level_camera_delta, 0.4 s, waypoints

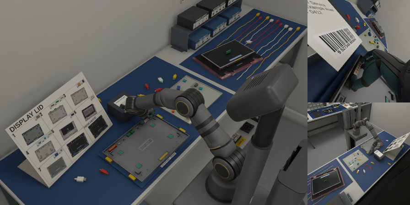R -31 1157 1115, 0 100 -1, 65 0 76, 28, tips 13 11 91, 13 67 91, 6 36 60. Base. Camera 1169, 0 68 73, 100 0 0

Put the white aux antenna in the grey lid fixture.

R503488501500502500499t500502500i500498500m500500502 B500500500
